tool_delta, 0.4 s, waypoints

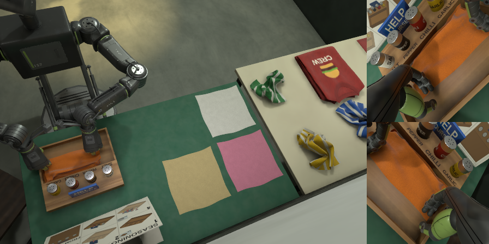R -475 1184 371, -20 94 28, 52 34 -78, 18, tips 15 30 124, 23 63 125, 6 63 126, -10 40 66, -21 39 59. L -286 1185 449, -6 94 34, -17 -34 92, 17, tips 15 -30 124, 23 -61 125, 6 -63 125, -10 -40 66, -21 -39 59. Base. Camera 1216, 10 89 44, 99 -11 0

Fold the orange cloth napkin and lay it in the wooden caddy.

R498499495500500500507t500497500i501510501m500503499r500500501l501500500 L500501495500500500509t500504500i502486502m501495501r500501500l500500500
